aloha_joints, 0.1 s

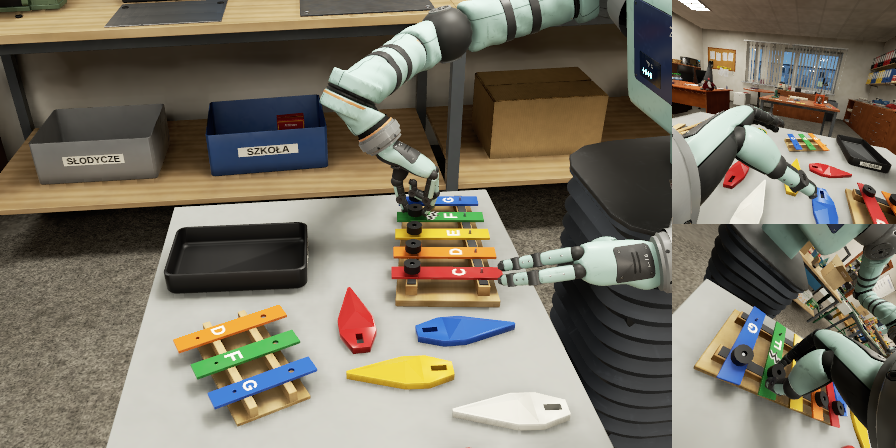R joints 85 20 -64 60 149 -115 -59, 481 25 849, 0 0 -100, -89 46 0, 10, tips 14 23 104, 13 54 105, 5 37 54. L joints -27 58 29 137 54 -25 83, 417 358 964, 58 -65 -49, -81 -51 -29, 81, tips 13 10 103, 18 -89 104, 3 -89 105. Torso joints 189. Camera 669 955 1395, -6 -85 -52, -100 9 -4
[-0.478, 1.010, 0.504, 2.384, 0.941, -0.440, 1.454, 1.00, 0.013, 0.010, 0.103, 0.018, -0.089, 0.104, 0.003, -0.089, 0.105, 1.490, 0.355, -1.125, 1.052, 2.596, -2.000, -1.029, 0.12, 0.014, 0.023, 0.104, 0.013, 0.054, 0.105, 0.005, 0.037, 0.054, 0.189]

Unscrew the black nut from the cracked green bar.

[-0.478, 1.009, 0.504, 2.387, 0.940, -0.444, 1.456, 1.00, 0.013, 0.010, 0.103, 0.018, -0.089, 0.104, 0.003, -0.089, 0.105, 1.442, 0.435, -1.100, 1.192, 2.473, -1.795, -0.891, 0.13, 0.014, 0.023, 0.104, 0.013, 0.054, 0.105, 0.005, 0.037, 0.054, 0.189]
